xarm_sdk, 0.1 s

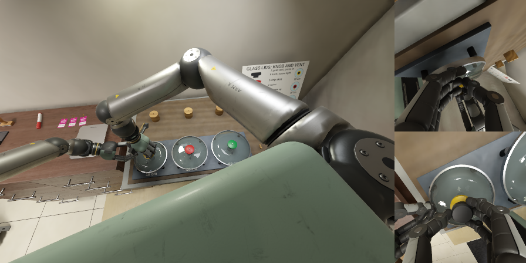R 445 117 118, 0 0 -100, -56 -83 0, 35, tips 0 -23 144, 23 19 146, 0 29 147, -23 15 144. L 480 184 83, -21 -79 -57, 76 -50 42, 0, tips 0 12 144, 23 2 144, 0 -3 145, -23 -3 146. Base. Camera 115 -24 739, 47 -20 -86, -38 -92 0
right.set_servo_cartesian([445.1, 116.8, 118.1, 180.0, 0.0, -33.8])
right.set_gripper_position(237)
right.move_thumb(0.0, -23.4, 144.0)
right.move_index(23.0, 19.5, 145.7)
right.move_middle(0.0, 29.4, 147.3)
right.move_ring(-23.0, 14.9, 144.3)
left.set_servo_cartesian([479.7, 184.0, 82.7, 143.9, 44.8, 29.2])
left.set_gripper_position(0)
left.move_thumb(0.0, 11.8, 144.0)
left.move_index(23.0, 1.9, 144.0)
left.move_middle(0.0, -2.9, 144.7)
left.move_ring(-23.0, -2.7, 146.0)
base.move(0.0, 0.0, 0.0)

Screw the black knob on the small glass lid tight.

right.set_servo_cartesian([447.0, 115.2, 118.6, 180.3, 0.2, -61.3])
right.set_gripper_position(139)
right.move_thumb(0.0, -2.7, 135.3)
right.move_index(23.0, 9.9, 142.7)
right.move_middle(0.0, 8.2, 141.4)
right.move_ring(-23.0, 12.0, 143.3)
left.set_servo_cartesian([477.9, 183.9, 78.8, 144.5, 45.0, 29.6])
left.move_thumb(0.0, 9.5, 143.0)
left.move_index(23.0, -2.3, 146.1)
left.move_middle(0.0, -6.3, 146.7)
left.move_ring(-23.0, -2.3, 145.8)
base.move(0.2, 0.0, 0.0)
